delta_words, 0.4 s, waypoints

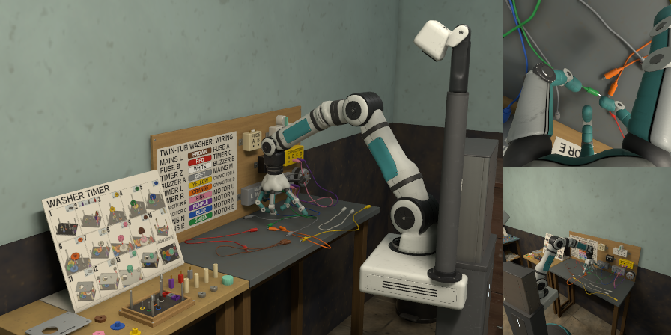R 92 668 2188, 5 100 4, -79 7 -61, 39, tips 0 -27 132, 113 -36 129, 17 22 132, -16 23 132, -113 -37 129. Base. Camera 721, 0 22 97, 100 0 0

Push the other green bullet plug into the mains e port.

R left 7 down 4 away 9 ccw 3 open 1t500499501i500500500m500500500r500499500 B500500500
